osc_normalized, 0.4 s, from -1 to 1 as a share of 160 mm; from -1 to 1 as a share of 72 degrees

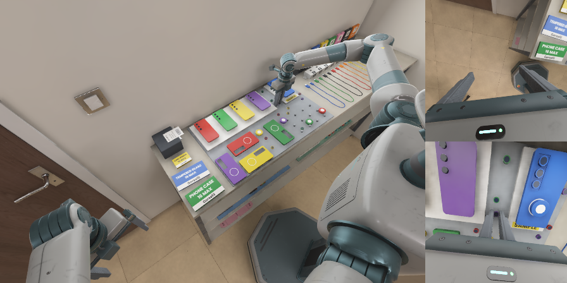R 504 -505 22, 0 0 -100, -34 -94 0, 15. L 541 481 253, 0 0 -100, 0 -100 0, 128. Base. Camera 270 375 866, 38 -43 -82, -81 -59 -6

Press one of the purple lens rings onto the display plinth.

[0.006, -0.002, 0.056, 0.000, 0.000, 0.000, 0.89, 0.000, 0.000, 0.000, 0.000, 0.000, 0.000, -1.00, 0.000, 0.000, 0.000]
